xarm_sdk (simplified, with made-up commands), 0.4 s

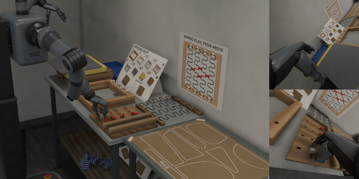R 337 -302 19, 0 0 -100, 94 -35 0, 4, tips 14 33 123, 25 63 124, 6 44 70, -13 40 62. L 431 489 392, 16 -7 -98, -86 49 -18, 96, tips 17 13 122, 29 -106 123, 6 -107 125, -18 -107 121. Base. Camera -582 -1996 960, 52 77 -38, 83 -56 1
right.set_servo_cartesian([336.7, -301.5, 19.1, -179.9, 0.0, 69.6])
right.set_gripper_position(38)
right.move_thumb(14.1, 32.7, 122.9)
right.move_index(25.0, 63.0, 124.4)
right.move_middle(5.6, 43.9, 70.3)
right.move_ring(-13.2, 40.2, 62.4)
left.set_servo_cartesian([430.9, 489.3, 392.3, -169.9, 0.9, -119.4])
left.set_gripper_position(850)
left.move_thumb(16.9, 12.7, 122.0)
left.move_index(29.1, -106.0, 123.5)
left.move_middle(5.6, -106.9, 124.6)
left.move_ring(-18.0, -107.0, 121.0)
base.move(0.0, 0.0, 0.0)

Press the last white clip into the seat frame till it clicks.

right.set_servo_cartesian([338.8, -288.8, 64.6, -179.9, 0.0, 69.6])
right.set_gripper_position(0)
right.move_thumb(20.5, 57.6, 113.5)
right.move_index(23.0, 38.6, 113.7)
right.move_middle(5.6, 44.0, 65.9)
right.move_ring(-13.2, 40.2, 58.8)
left.set_servo_cartesian([430.8, 489.2, 392.2, -169.9, 0.9, -119.4])
left.move_thumb(16.8, 12.6, 122.0)
